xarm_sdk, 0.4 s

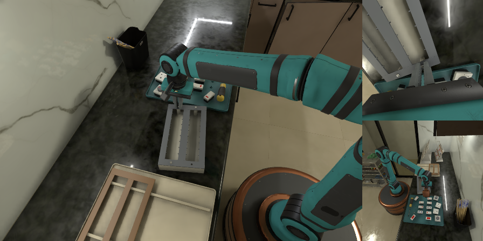R 572 -356 62, 0 0 -100, 98 -21 0, 8. Base. Camera 513 157 692, 6 -57 -82, -100 -6 -3
arm.set_servo_cartesian([572.4, -355.6, 61.6, 179.7, -0.1, 78.2])
arm.set_gripper_position(60)
base.move(0.0, 0.0, 0.0)

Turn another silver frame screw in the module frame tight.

arm.set_servo_cartesian([572.5, -355.7, 62.1, 179.9, -0.1, 18.8])
arm.set_gripper_position(0)
base.move(-0.1, -0.1, 0.0)
